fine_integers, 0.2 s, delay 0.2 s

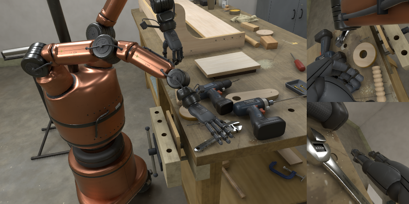R 744 -26 958, 18 -6 -98, 93 -31 19, 41, tips 58 74 73, 28 122 79, 5 132 82, -19 125 78. L 486 125 1124, -33 8 -94, -91 24 34, 36, tips 12 -15 104, 18 -63 105, 3 -64 105, -10 -65 102. Camera 1032 -609 1519, -56 63 -54, 78 61 -10
74382,-2585,95796,24196,17489,1649,4098,5760,7353,7276,2843,12223,7851,506,13199,8202,-1912,12478,7786,48554,12460,112371,17709,-22980,-3993,3563,1236,-1528,10398,1757,-6330,10495,334,-6373,10500,-1009,-6471,10245

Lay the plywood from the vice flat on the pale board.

74050,-6079,99876,23417,18587,1739,4059,5760,7404,7302,2852,12226,7844,513,13213,8195,-1904,12432,7765,48540,12446,112381,17711,-22982,-3994,3579,1237,-1496,10402,1753,-6337,10493,318,-6413,10503,-1015,-6539,10240
